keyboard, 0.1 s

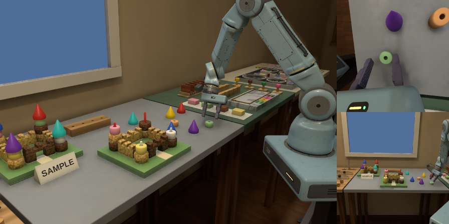R 158 386 1097, -23 86 -45, -88 1 47, 45. Camera 439, 0 33 95, 100 -1 0

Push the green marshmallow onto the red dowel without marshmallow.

> d2 f7
